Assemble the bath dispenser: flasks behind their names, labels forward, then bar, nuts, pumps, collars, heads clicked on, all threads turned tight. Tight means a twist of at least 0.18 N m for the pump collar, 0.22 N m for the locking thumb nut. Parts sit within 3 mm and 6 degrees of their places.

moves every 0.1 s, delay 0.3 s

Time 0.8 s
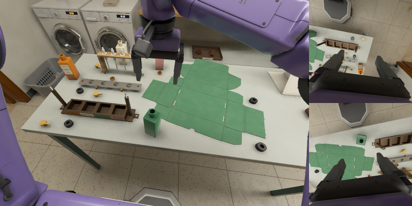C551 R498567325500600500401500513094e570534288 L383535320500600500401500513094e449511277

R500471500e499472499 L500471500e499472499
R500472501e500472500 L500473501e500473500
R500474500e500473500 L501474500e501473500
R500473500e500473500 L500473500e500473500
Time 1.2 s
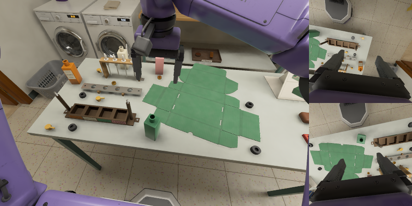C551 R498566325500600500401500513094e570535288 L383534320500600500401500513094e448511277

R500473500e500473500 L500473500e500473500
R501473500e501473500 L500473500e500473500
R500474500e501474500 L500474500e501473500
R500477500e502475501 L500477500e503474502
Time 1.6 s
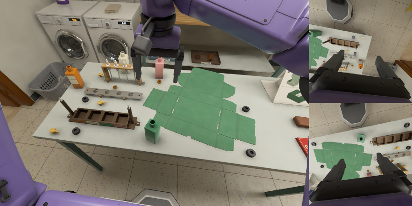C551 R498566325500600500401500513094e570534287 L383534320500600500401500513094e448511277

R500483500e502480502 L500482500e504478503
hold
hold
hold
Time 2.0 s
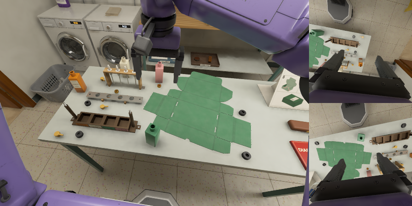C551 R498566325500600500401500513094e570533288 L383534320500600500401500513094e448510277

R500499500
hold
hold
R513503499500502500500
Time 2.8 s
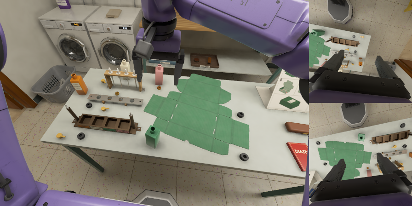C551 R500568325500600500401500514094e571535288 L383536320500600500401500513094e449511278

R585524496500515500500 L502499499
R586525496499516500500e565524466
R586525496499516500500e560525461
R587525497499516499500e554525457
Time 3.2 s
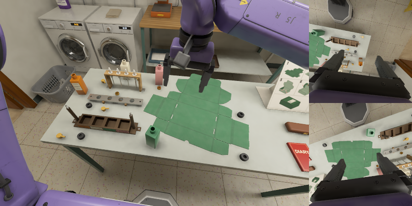C551 R522574324500600501404499527094e589540284 L383536320500600500401500513094e449511278

R587525496499516499500e548524454
R587525496500516499500
R587525496500516499500
R588525496500516499500
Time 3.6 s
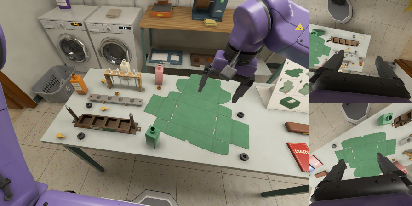C551 R550583323499600500410499544094e610548272 L383536320500600500401500513094e449511278

R587524496499516499500
R586524497499515499500
R582523497499515499500
R569520498500512499500
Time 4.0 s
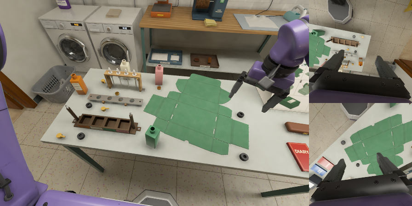C551 R578591322499600501420499559094e622555256 L383536320500600500401500513094e449511278

R553514498500510499500
R531508499
R515503499
R504501500
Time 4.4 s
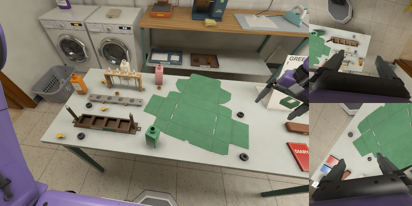C551 R603599321499600500430500571094e628562244 L383536320500600500401500513094e449511278

hold
hold
hold
L500501500
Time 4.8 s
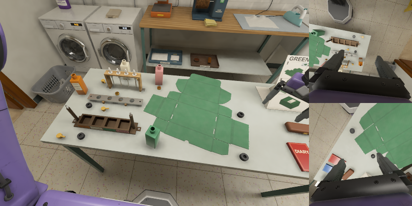C551 R609600321500600500433500574094e629563242 L383536320500600500401500513094e449511278

L500504500499500499500
L499511499497500497500e495498499
L499520498495500494500e491497497
L499529497493501492500e486495495
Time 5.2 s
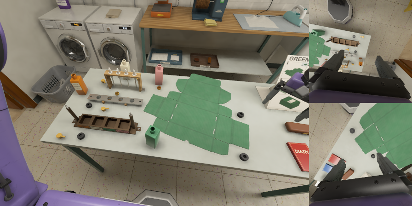C551 R609600321500600500433500574094e629563242 L383536320500600500401500513094e449511278

L501538496490502489500e483495495
L505545496488504488500e479494493
L510551496486506487500e475494492
L516555496484509487500e472494490
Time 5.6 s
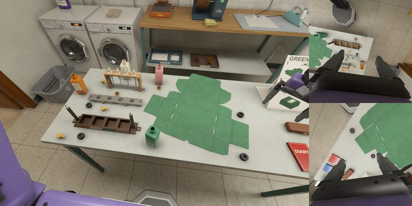C551 R609600321500600500433500574094e629563242 L383543319507600494401507514094e447511277

L522558495483514487500e468495490
L526559494483521487500e463497491
L528560494483529487500e458500494
L528560496485538487500e451505498
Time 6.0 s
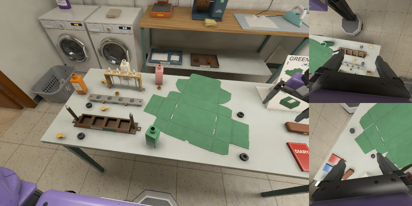C551 R609600321500600500433500574094e629563242 L387559318520595477405524518094e439509275

L525560500488546485500e444512503
L523559505493553483500e439520507
L520556512499557481500e437527509
L519550519505558480500e437533508
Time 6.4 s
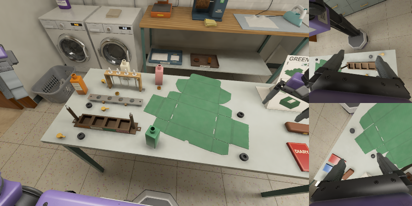C551 R609600321500600500433500574094e629563242 L396580316521585452420543541094e426509273

L519542526511556479500e439538506
L520533532516553480500e443541502
L520523537521548481500e448542499
L518513540524543484500e454542496
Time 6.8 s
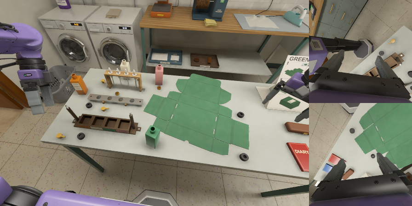C551 R609600321500600500433500574094e629563242 L402596319506581441463557574094e406516275

L515503541526537486500e460540493
L511496540526531489500e465539492
L507491536524524491500e471536492
L504488531521519493500e477531492
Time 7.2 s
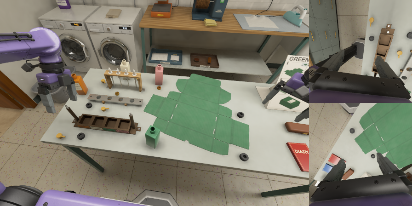C551 R609600321500600500433500574094e629563242 L409606332495592462528538588094e389530276

L500488525518514495500e482525492
L499489519514510497500e487519494
L499493512510506498500
L499496506
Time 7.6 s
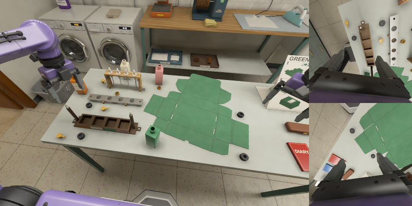C551 R609600321500600500433500574094e629563242 L411603343498599486553513584094e378542274

hold
hold
hold
L512500495500503500500
